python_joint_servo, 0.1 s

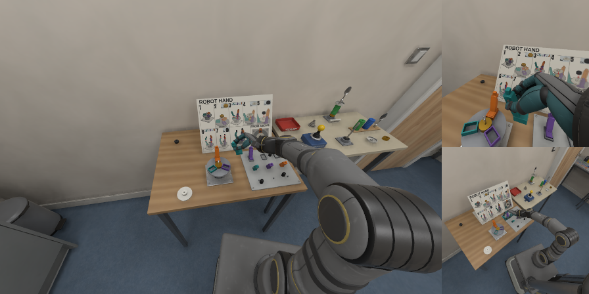R joints 2 3 5 122 -98 -42 123, 468 177 182, -7 70 -71, 97 22 12, 14, tips 13 30 105, 18 57 107, 3 56 108. Torso joints 470. Base. Head 9 46. Camera 19 171 636, 69 11 -72, 15 -99 0
arm.servo_j([0.038, 0.049, 0.082, 2.123, -1.718, -0.734, 2.146])
arm.gripper.move(0.014)
arm.move_thumb(0.013, 0.030, 0.105)
arm.move_index(0.018, 0.057, 0.107)
arm.move_middle(0.003, 0.056, 0.108)
torso.move(0.470)
base.move(0.000, 0.000, 0.000)
head.move(0.155, 0.798)

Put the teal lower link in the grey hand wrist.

arm.servo_j([-0.017, 0.173, 0.130, 1.966, -1.914, -0.934, 2.271])
arm.gripper.move(0.000)
arm.move_thumb(0.013, 0.045, 0.100)
arm.move_index(0.017, 0.051, 0.106)
arm.move_middle(0.004, 0.048, 0.105)
